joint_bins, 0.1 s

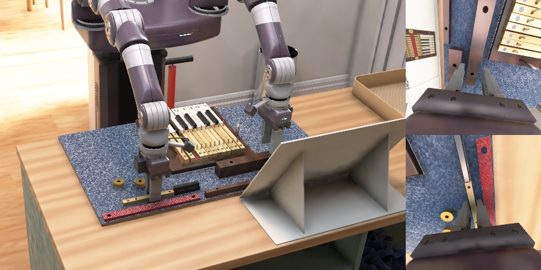R joints 3 79 8 37 0 54 87, 629 -214 887, 3 0 -100, 100 0 3, 18. L joints -5 63 12 54 0 52 95, 595 139 941, -1 0 -100, -100 1 1, 40. Torso joints 806. Base. Camera 1899 -732 1919, -76 39 -53, 42 91 6

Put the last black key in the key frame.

128 128 128 128 128 128 128 0 128 128 128 128 128 128 128 109 128 128 128 128
